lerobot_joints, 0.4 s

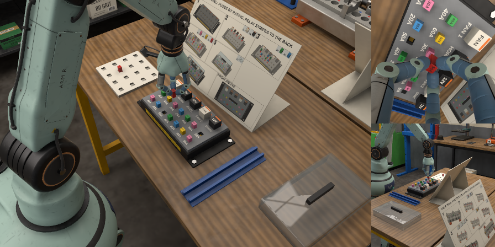R joints -6 14 115 0 42 17, 411 44 116, 1 1 -100, 98 -19 0, 11, tips 0 -13 146, 11 7 146, -13 7 146. Torso joints 269. Base. Camera -138 -516 861, 48 45 -76, 68 -73 0
{"j1.pos": -5.7, "j2.pos": 13.9, "j3.pos": 115.2, "j4.pos": -0.2, "j5.pos": 42.2, "j6.pos": 16.9, "grip.pos": 8, "thumb_x.pos": 0.0, "thumb_y.pos": -13.4, "thumb_z.pos": 146.2, "index_x.pos": 10.9, "index_y.pos": 6.7, "index_z.pos": 146.1, "middle_x.pos": -12.7, "middle_y.pos": 7.1, "middle_z.pos": 146.0, "t1.pos": 268.8, "forward.pos": 0.0, "left.pos": 0.0, "turn_left.pos": 0.0}

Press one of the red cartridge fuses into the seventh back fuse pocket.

{"j1.pos": 8.2, "j2.pos": 12.7, "j3.pos": 119.4, "j4.pos": 2.0, "j5.pos": 39.4, "j6.pos": 2.1, "grip.pos": 0, "thumb_x.pos": 0.0, "thumb_y.pos": -6.1, "thumb_z.pos": 142.4, "index_x.pos": 2.7, "index_y.pos": 1.6, "index_z.pos": 141.3, "middle_x.pos": -3.2, "middle_y.pos": 2.7, "middle_z.pos": 141.1, "t1.pos": 268.8, "forward.pos": 0.0, "left.pos": 0.0, "turn_left.pos": 0.0}
